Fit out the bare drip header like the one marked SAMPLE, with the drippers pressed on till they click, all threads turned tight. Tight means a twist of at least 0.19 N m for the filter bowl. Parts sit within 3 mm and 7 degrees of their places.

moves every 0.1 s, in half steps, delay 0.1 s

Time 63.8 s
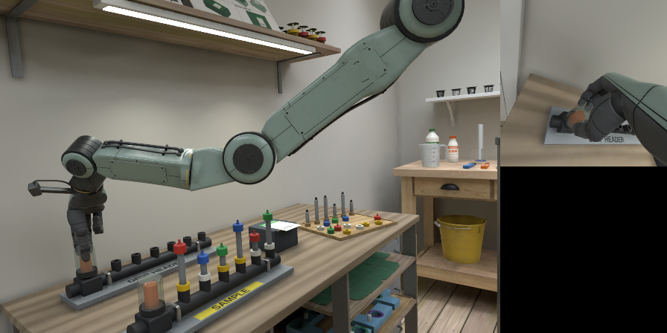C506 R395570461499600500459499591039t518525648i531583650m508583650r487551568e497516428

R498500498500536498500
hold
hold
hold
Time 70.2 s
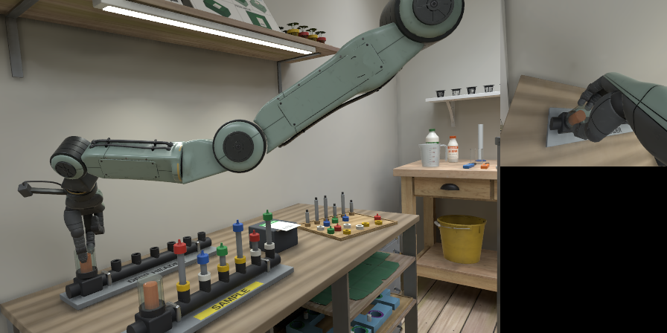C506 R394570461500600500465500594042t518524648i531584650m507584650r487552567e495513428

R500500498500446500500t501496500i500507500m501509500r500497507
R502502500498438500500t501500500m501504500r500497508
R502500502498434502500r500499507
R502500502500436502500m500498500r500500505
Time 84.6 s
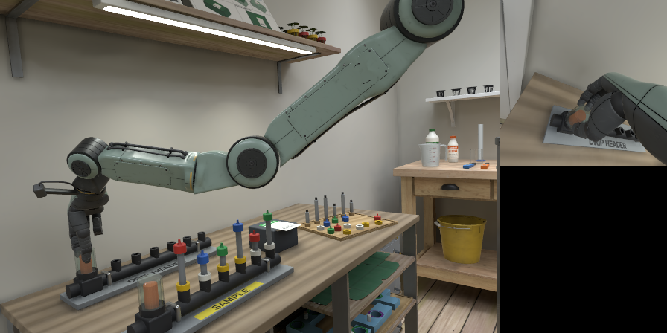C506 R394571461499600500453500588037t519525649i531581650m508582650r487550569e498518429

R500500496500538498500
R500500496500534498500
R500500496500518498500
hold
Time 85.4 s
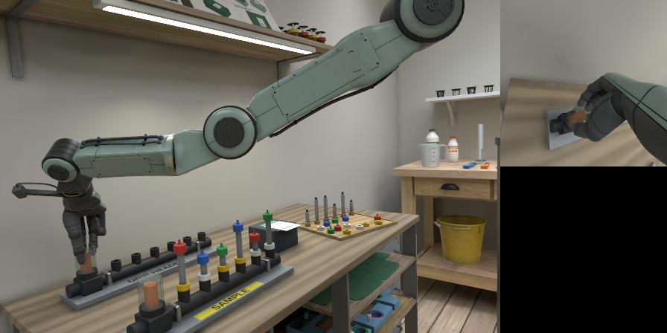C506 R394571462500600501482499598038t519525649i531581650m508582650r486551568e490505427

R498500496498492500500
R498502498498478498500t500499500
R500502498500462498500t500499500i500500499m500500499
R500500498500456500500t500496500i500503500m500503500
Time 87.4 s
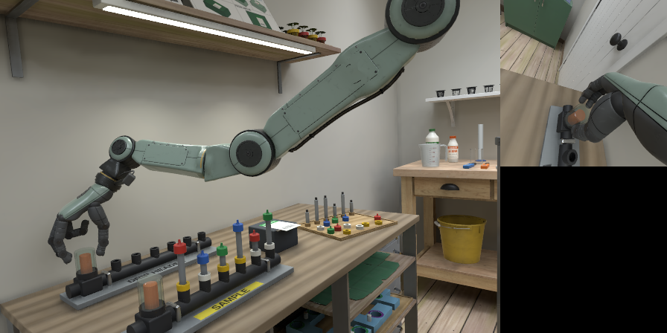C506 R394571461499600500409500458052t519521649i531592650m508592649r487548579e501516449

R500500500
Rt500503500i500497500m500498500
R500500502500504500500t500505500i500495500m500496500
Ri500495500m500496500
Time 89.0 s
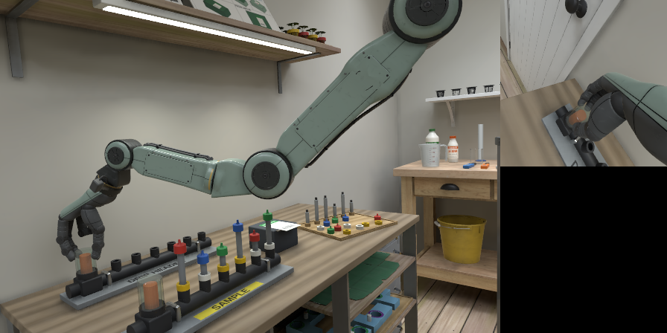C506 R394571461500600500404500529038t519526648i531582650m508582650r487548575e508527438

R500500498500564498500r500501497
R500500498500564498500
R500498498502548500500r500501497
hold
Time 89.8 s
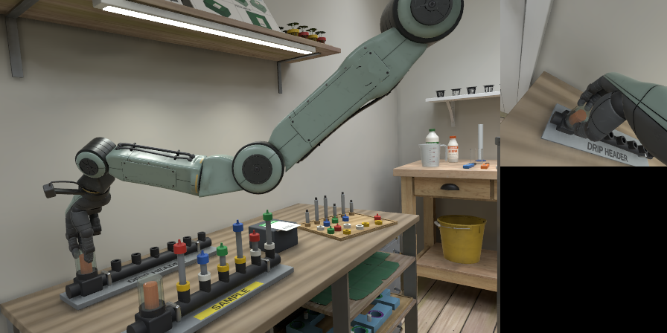C506 R394571461500600500437500578038t519526648i531581650m508583650r487550568e502523430

R500500498500542500500
R500500498500542500500
R500498498500520500500
hold
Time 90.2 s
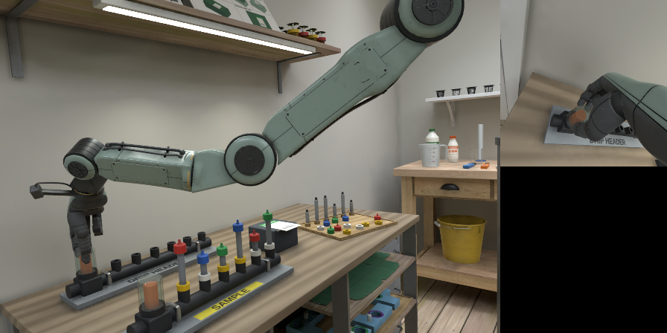C506 R394571461500600500455500589038t518526648i531581650m508583650r487552567e498518429

hold
R500498498500518500500
R500500498500536500500
R498500498500540498500
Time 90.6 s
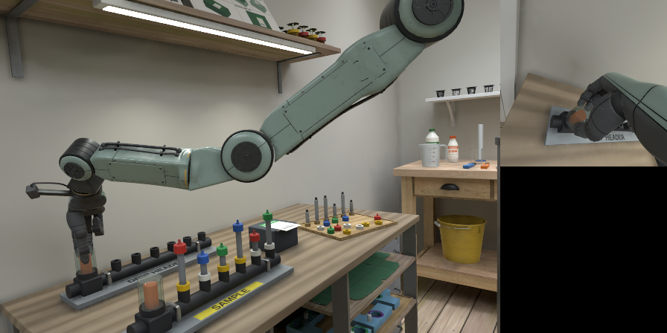C506 R394571461500600500462500593038t519526648i531582650m508583650r487552567e496515428

R500498498500526498500t504519496i498490497
R500498498
hold
hold
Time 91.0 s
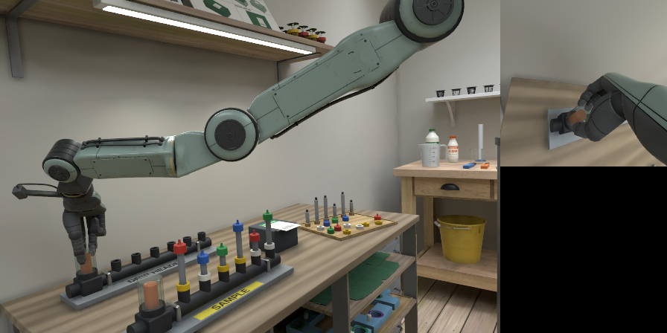C506 R394571461500600501481499598038t519526648i531582650m508583650r487552567e490506427

R500498498498498500500t502511498i499494499m500494498
R500498498498496500500t500501500i500499500m500499500
R500498498500496500500t499499500i500501500m500501500
R500500498500492500500
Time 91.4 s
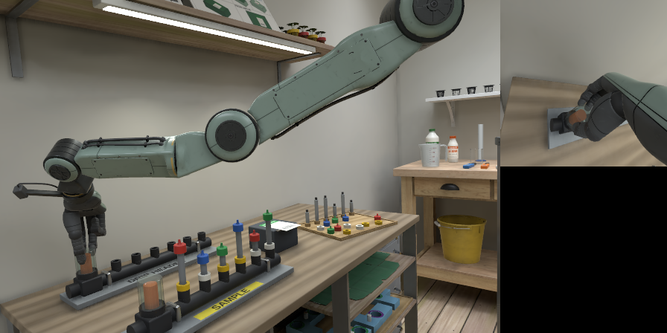C506 R394571461500600500479500598039t519525649i531583650m508583650r487552567e491506427

R498500498500476500500t500499500m500501500
R498500500500460500500i500500499
R500500500500454500500t500496500i500504500m500504500
R502500500500454502500t500495500i500508500m500508499r500498505
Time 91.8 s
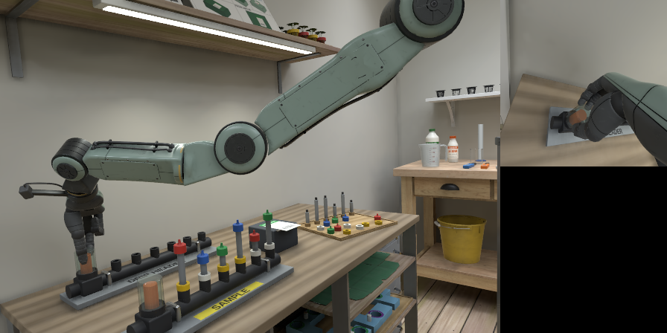C506 R394571461501600500462500593042t519524649i531584650m508585650r487552567e495514428

R502500500500450502500r500496508
R502502500500442500500t501499500i500503500m500503500r500497508
R500500500498436500500t501501500r500499506
R500500502498436500500m500499500r500500504
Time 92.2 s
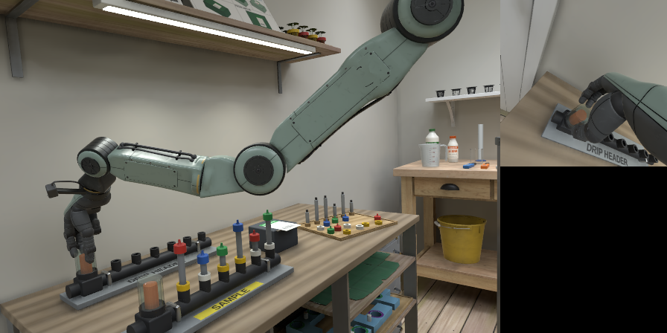C506 R394571461500600501429500570054t519520649i531591650m508593650r487548575e504524431

R500500502500436500500r500500503
R500502500500436500500
R502502502498438500500r500500501
R502500502498456502500
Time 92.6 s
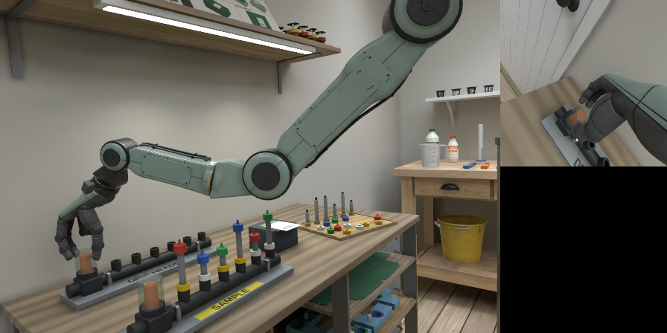C506 R394571461500600501404500528052t520521649i531591650m508592650r487548579e507527438

hold
hold
hold
hold
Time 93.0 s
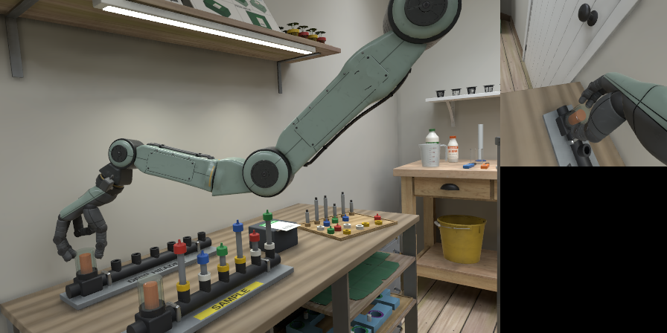C506 R394571461499600501400499508052t520521649i531591650m508592650r487548579e508527441

R500500500500504498500t500504500i500496500m500496500
R500500500500502498500t500505500i500495500m500495500
R500500500500498500500i500495500m500495500
Rt500499500i500495500m500495500
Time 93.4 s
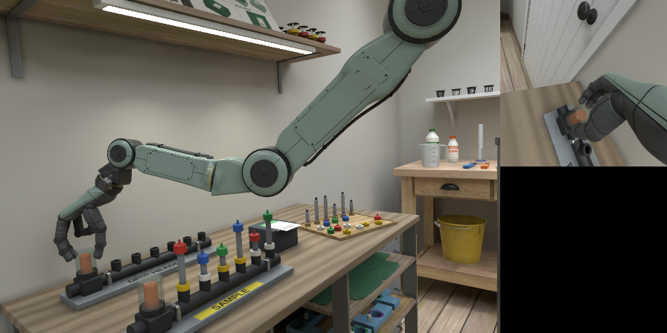C506 R395571461500600501400500510046t520523649i531588650m508589650r487548579e507526441

R498498500500502500500i500495500m500495500
R498500500500526500500i500495500m500495500
R500500500500550500500t500503500i499499500m500499500
R502500500500554500500t501511498i499497499m500497498r500500498
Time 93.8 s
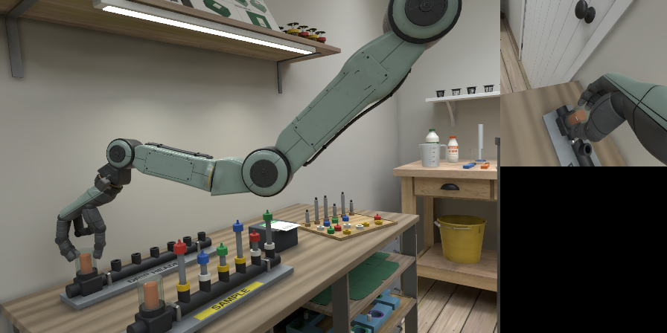C506 R394571461500600500401500517042t520522649i531582650m508583650r487548579e507527440

R502500500500534500500t501518497i499494498m500493497r500500496
Rt502518496i499492498m499491497
R500498500t502518496i499490498m499490497r500500496
Rr500500497
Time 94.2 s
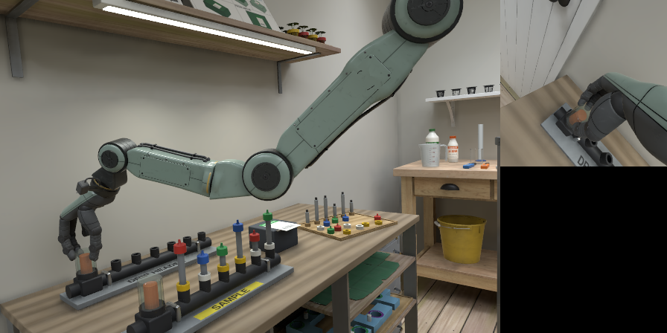C506 R394571461500600500409500542038t519526648i531582650m508583649r487548576e507527436

R500498500500506500500r500500497
R500498500500530500500r500501497
R500498500500546500500
R500498500502532500500r500501497
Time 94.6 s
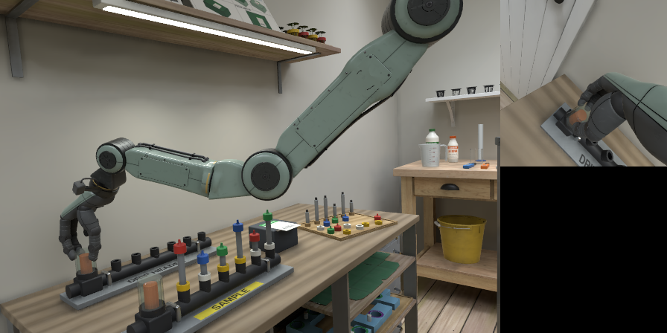C506 R394571461500600500414500551038t519526648i531582650m508583649r487549572e506527435

hold
Rr500501498
hold
Rr500502498
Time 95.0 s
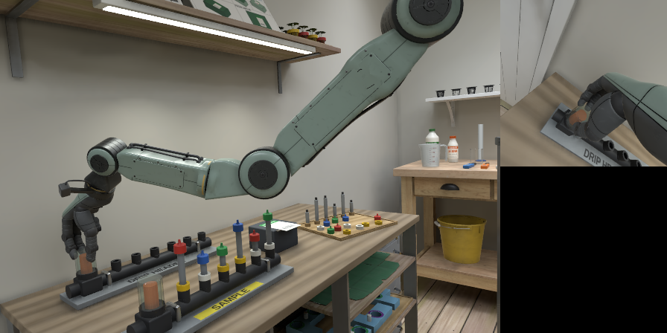C506 R394571461500600500422500563038t519526648i531581650m508583649r487550569e505526433

hold
hold
R500496500
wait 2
R500496500500528500500
R500496500500550500500
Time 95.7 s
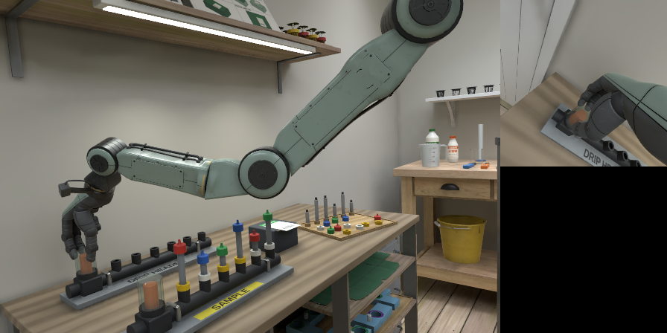C506 R394571461500600501422500562038t519526648i531581650m508583649r487552567e505526433

R500496498500536500500
hold
R502496500500502500500
hold
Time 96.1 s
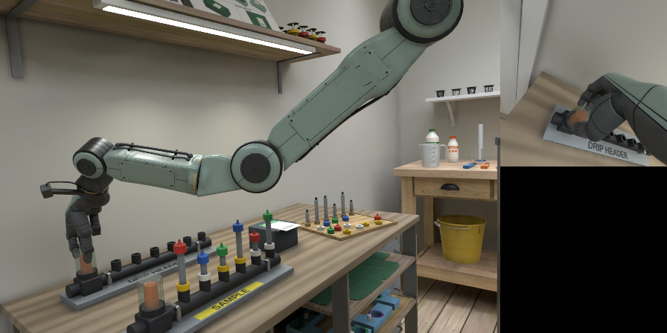C506 R394571461500600500439500580038t519526648i531581650m508583649r487552567e501522430

R500496498500504500500
R500496498500528500500
R502496500500548500500
R500496498500534500500
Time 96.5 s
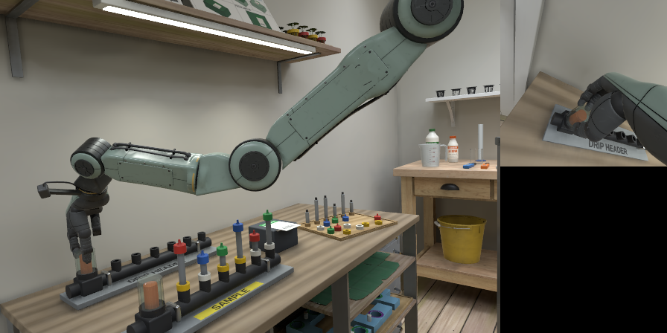C506 R394571461500600500447500585038t519526648i531582650m508583649r487552567e500520429

hold
hold
hold
R500496498500516500500
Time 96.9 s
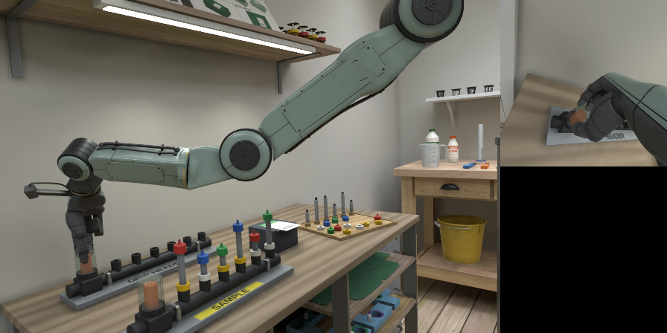C506 R394571461500600500460500592037t519526648i531581650m508583649r487552567e496516428

R500496498500532500500
R500496498500538498500
R500496498500528498500
R502496498500512500500
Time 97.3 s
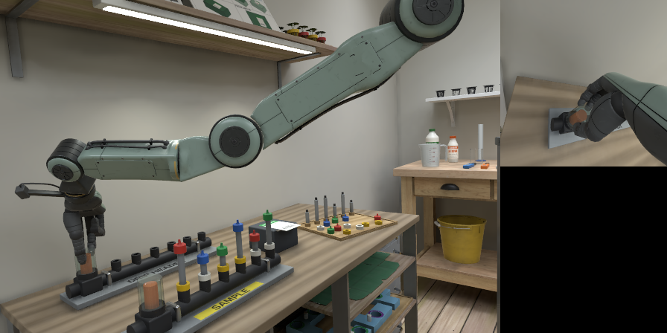C506 R394571461500600500479500598037t518526648i531581650m508584650r487552567e491507427

hold
hold
Rt503512498i499493498m500493498
R502496500500498500500t501504500i500498500m500498500
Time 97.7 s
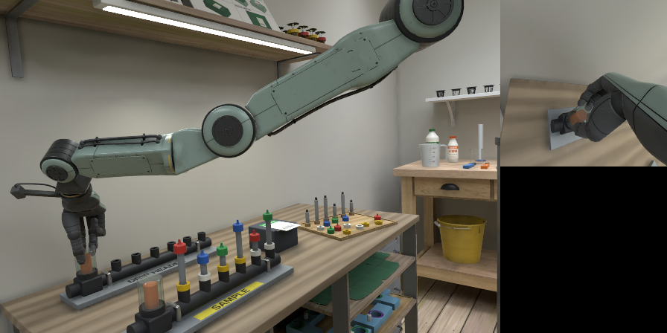C506 R394571461500600500483500599037t517526648i531581650m508584650r487552567e489504427

R502496500500496500500t500499500i500501500m500501500
R502496498500492500500
R500498498498478500500t500499500i500501500
R502500500500464500500m500500499
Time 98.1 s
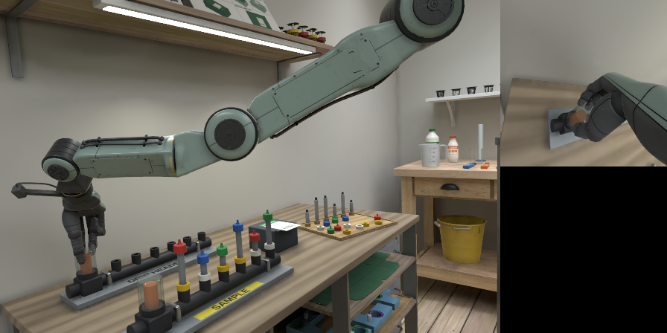C506 R394570461500600501480499598041t517525648i531583650m508586650r487552567e490506427

R502500500500458500500t500497500i500503500m500503500
R500502500500458500500t501494500i500507500m500506500r500498504
R500500500500458500500t501495500i499507500m500506500r500498506
R502502500500450500500t501498500m500503500r500499506
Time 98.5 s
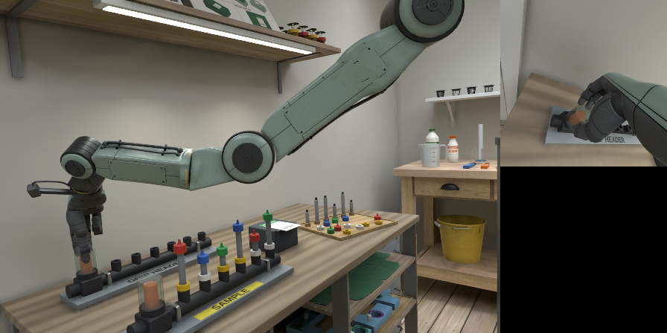C506 R394570461500600500452500588048t518522648i531587650m508589650r487551568e498518429

R500502500500440500500t501501500r500499507
R500500500498436500500r500499506
R502500502498436500500r500499505
R502500502500436502500
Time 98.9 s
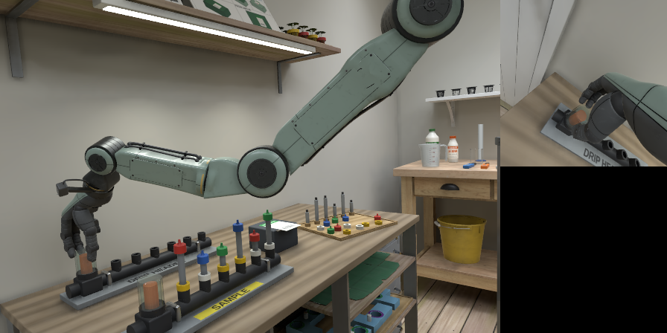C506 R394570461501600501419500559053t519520648i531592650m508592650r487549577e505526433

R500500500498436502500
R500500500498440500500
R500500502498462500500
hold
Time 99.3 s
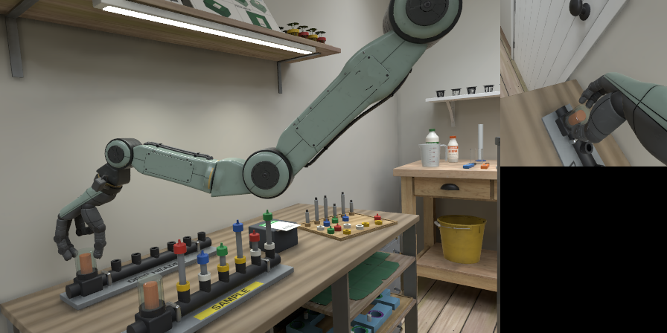C506 R394570461500600501401500514053t519520648i530592650m508592650r487549580e507527440

hold
R500498498500500500500
hold
R500500500t501501500i500498500m500499500
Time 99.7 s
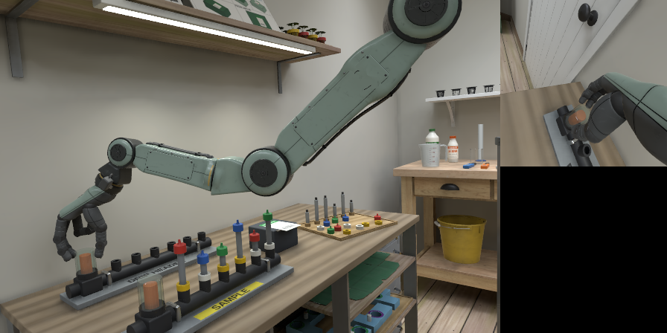C506 R394570461500600500400500508053t519520648i530592650m508592650r487549580e507526441

R500502500500502500500t501505500i500494500m500495500
R500500500500504500500
R500500500500502500500t500504500i500494500m501495500
R500500500500498500500t500499500i500494500m501495500
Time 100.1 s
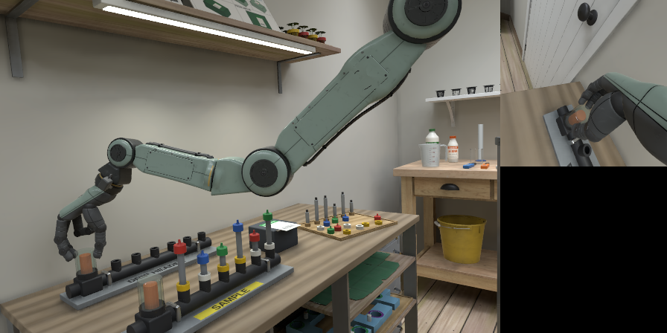C506 R394570461500600500400500510045t520524648i530587650m508588650r487549580e507526441

Rt500498500i500494500m500495500
R500500500500502500500i500499500m500495500
R500500500500524500500t500503500i500497499m500499499
R502500500500548500500t501511498i499494498m500496498r500500498
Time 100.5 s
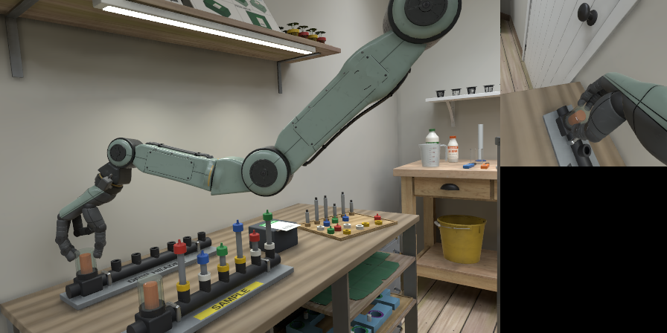C506 R394570461500600500400500510042t520522649i531582651m508583650r487549580e507526441

R502500500500556500500t501518497i499491498m499493497r500500496
R502498500502536500500t502514498i499492498
R502498502t504514498i499492498m499491497r500500497
R502498502500502500500t505516497i499491498m499490497r500500497
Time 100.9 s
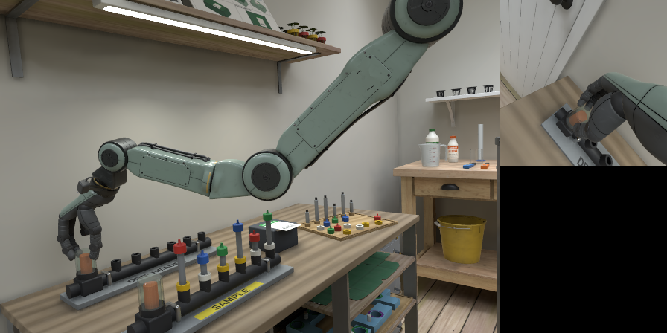C506 R394571460500600500409500541038t517525648i531581650m508584650r487549576e507527436

Rt505517497r500500497
R502498502500504500500i498491498r500501497
R502498502500528500500t505517497m500489497r500501497
R502500502500552498500
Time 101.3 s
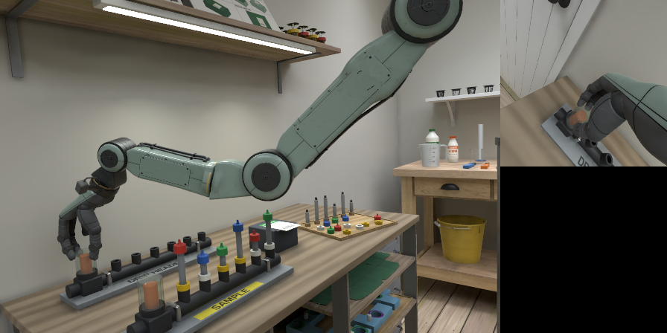C506 R394571460500600500410500543038t517526648i531580650m508584650r487549572e507527436

R502500502500564498500t506517497r500501497
R504500502500568500500
R504498502502558500500
R504498500502532498500t511517497r500501498
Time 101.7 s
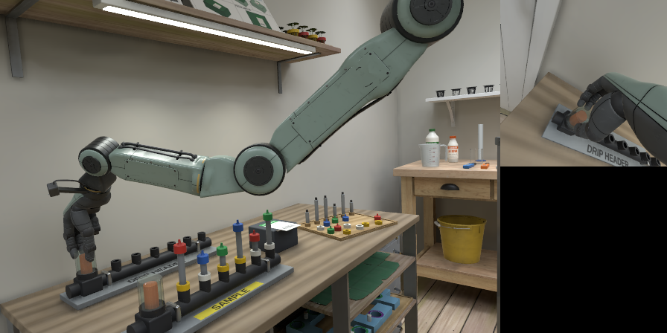C506 R394571461499600500437500577037t514526648i531580650m509584650r487551569e502523431

hold
Rt515517497
hold
R504498502500512500500t516517497m498488496
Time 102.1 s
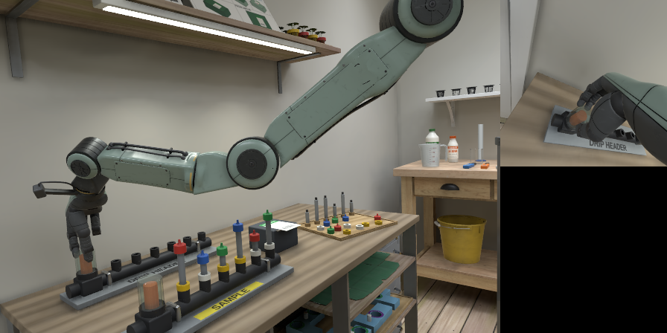C506 R394571461500600501447499585037t512526648i532579650m509584650r487551567e500520429

R504500502498536500500
R504498502498550498500t517517497
R506498503500534498500
hold
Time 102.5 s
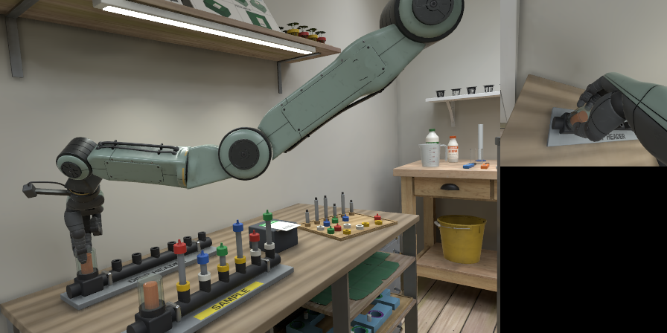C506 R393571461499600500465500594035t521527648i531577649m508584650r487551567e495513428

R508498503500504498500t501513497
hold
Rt499513497
Rt500511498i499497499m500490497
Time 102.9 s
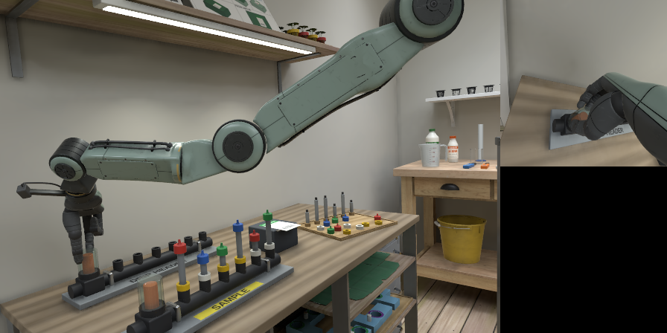C506 R394571461500600500469500595032t525529648i531576649m508584650r487551567e493511427

R506498503500492500500t500504499i500499500m500496499
R506498503500482500500t501500500i500501500m500501500
R506498503500484500500t500499500
R504500502500488500500i500501500m500501500
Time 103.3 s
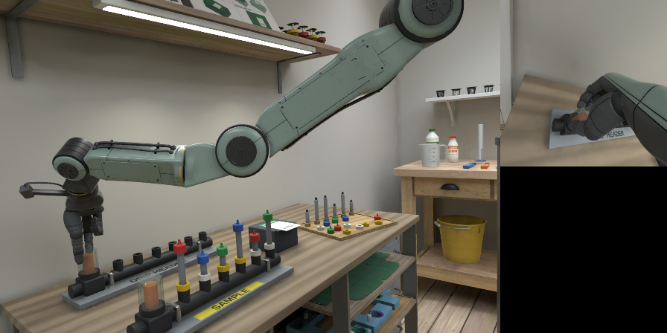C506 R394570461500600500463500593034t526528648i531576649m508584650r487551567e495514428

R504500500500470498500t498499500i500501500m500501500
R504500498498448498500t498498500i500503500m500503500
R506500499498436500500t496493500i500509500m500506500r500499503
R506500501500434502500t493490500i499517500m500508500r500497507
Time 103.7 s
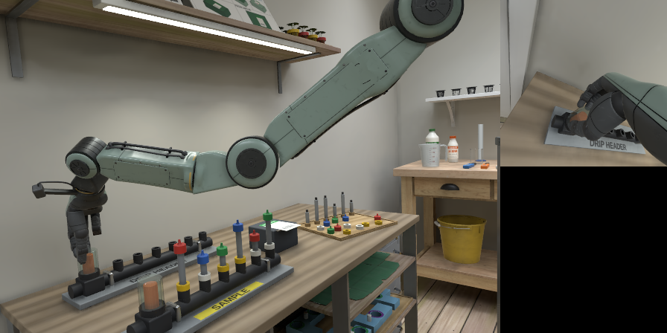C506 R394570461501600500443500582038t527525648i531579649m508586650r487551567e501521430

R504500500500434502500t493491500i500513500r500497508
R502500500500434500500t496497500i500506500r500498507
R502500500498438500500t499502500r500500505
R502498500498458502500r500500504
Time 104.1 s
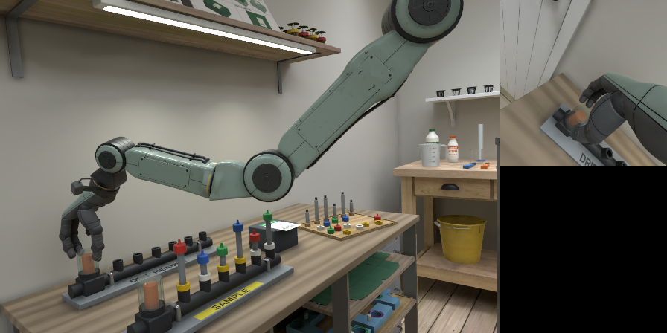C506 R396571461500600501411500545059t520516648i531594650m508594650r487548576e508528435

R500498500500482502500
hold
hold
hold
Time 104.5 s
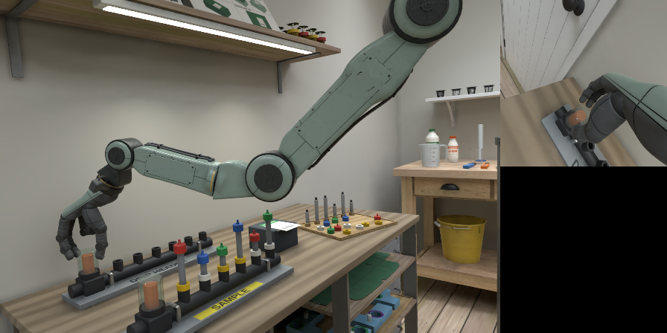C506 R396571461500600501404500527056t520519648i531594650m508594650r487548579e509528438

hold
hold
R502500500
hold
